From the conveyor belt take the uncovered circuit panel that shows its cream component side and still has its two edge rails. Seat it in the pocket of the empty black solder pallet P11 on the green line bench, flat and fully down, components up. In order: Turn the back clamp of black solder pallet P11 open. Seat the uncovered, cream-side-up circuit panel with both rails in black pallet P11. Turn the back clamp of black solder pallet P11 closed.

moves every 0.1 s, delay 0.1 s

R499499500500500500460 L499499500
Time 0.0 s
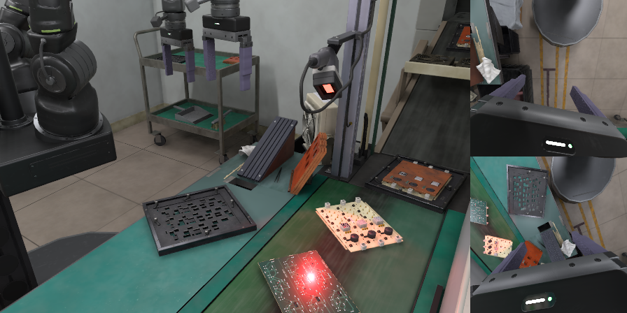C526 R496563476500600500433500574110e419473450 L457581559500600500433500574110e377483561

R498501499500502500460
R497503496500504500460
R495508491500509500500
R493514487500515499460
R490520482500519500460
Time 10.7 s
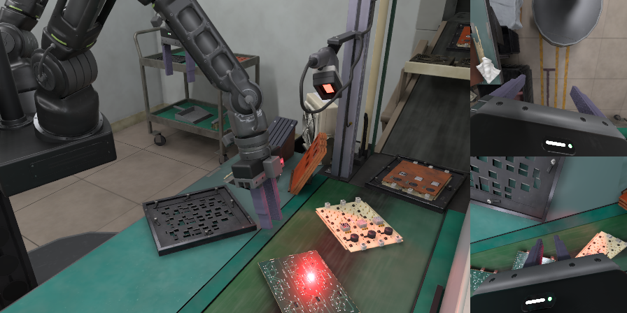C526 R523621418526595485551500586027e451492435 L457581559500600500433500574110e377483561

R534500505497472490500
R536500506497472489500
R539500507498473487500
R544499508500475485500
R550499509501478482500
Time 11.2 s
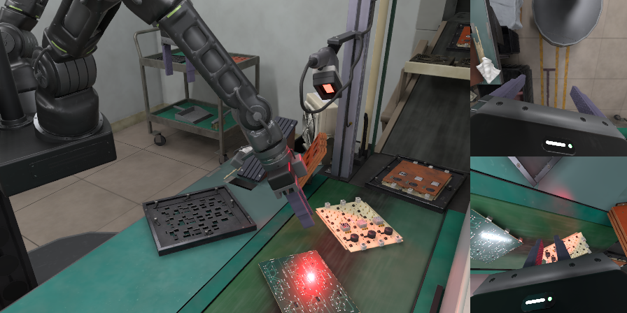C526 R544622422549587501500499600027e452503421 L457581559500600500433500574110e377483561

R552498508502481481500
R545497507503487484500
R533497503503493488500
R517498502502497493500
R504499501
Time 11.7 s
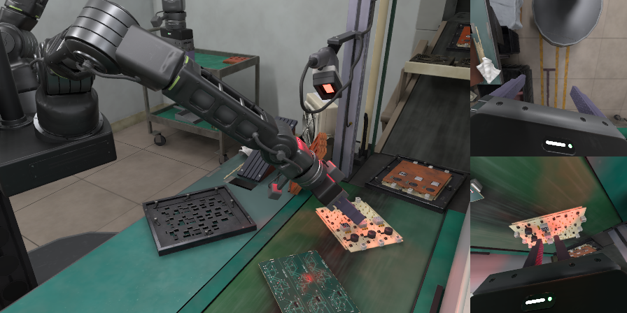C526 R567622425568571518474500597027e450527405 L457581559500600500433500574110e377483561

hold
hold
hold
hold
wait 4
R500500501
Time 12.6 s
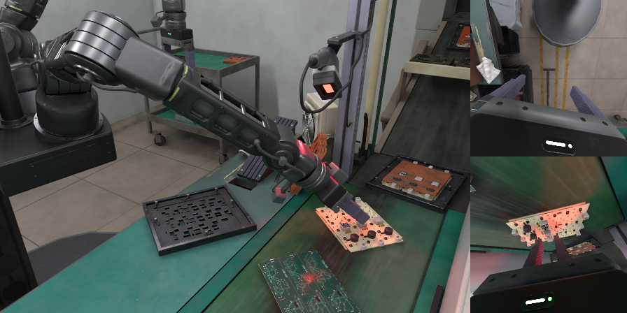C526 R568622425569570519474500597027e450527405 L457581559500600500433500574110e377483561

R501501502
R503504502
R505506502
R505508502
R505507502500501499500
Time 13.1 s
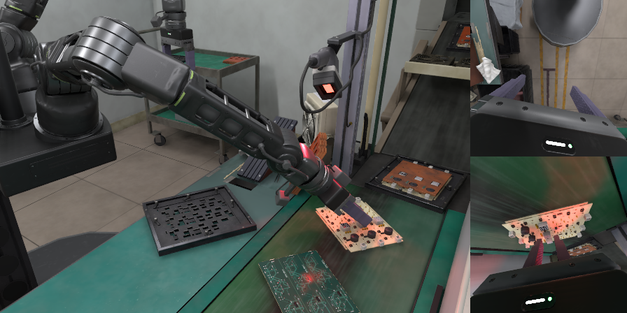C526 R570625426569570519474499597027e453530406 L457581559500600500433500574110e377483561

R504504501
R502502502
hold
R499499500
hold
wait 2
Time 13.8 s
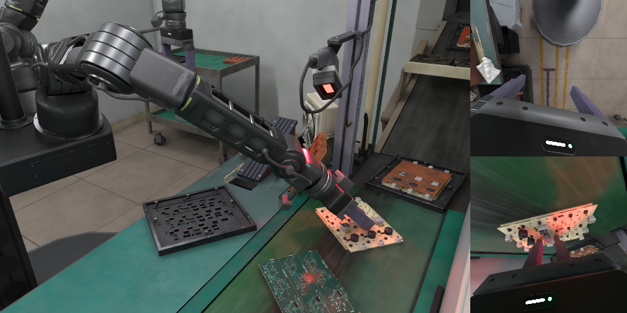C526 R572627426570569518475500597027e455531407 L457581559500600500433500574110e377483561

hold
R499498500
hold
hold
R499498500500500500472
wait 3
R499499500
hold
